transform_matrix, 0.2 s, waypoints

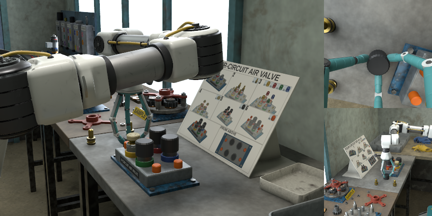R 482 192 32, 0 0 -100, -31 -95 0, 39, tips 0 -26 198, 23 13 199, -21 13 199. Camera -18 -870 433, 48 84 -25, 87 -50 0
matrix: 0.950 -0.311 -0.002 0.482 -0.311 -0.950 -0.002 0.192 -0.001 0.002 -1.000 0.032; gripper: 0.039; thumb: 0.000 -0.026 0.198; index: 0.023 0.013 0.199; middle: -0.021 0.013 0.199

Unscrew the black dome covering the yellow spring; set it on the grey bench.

matrix: 0.950 -0.312 -0.001 0.482 -0.312 -0.950 -0.001 0.191 -0.001 0.001 -1.000 0.030; gripper: 0.024; thumb: 0.000 -0.012 0.195; index: 0.003 -0.001 0.192; middle: -0.003 0.002 0.192
